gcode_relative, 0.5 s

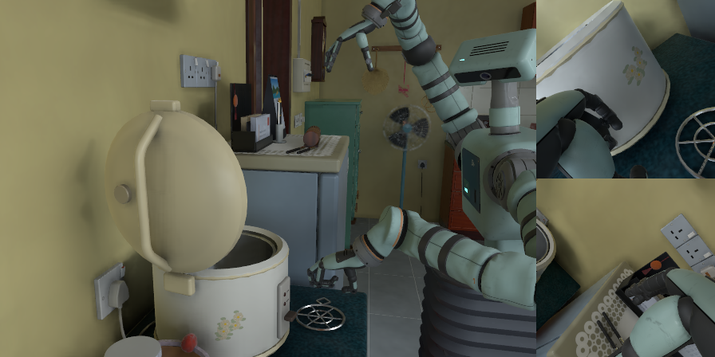R 404 38 573, 0 0 -100, 100 0 0, 81, tips 13 -10 103, 18 89 104, 3 90 105. L 413 303 112, 15 -18 -97, -98 -11 -14, 28, tips 13 -11 91, 13 -68 91, 5 -37 62. Camera 355 1136 527, 22 -95 -21, -97 -22 0

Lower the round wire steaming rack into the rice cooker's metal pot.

T1 G91 G1 X0.3 Y-0.4 Z-0.2
T2 G91 G1 X13.2 Y-106.1 Z-36.5 A9.9 B5.0 C-3.5 S28.4
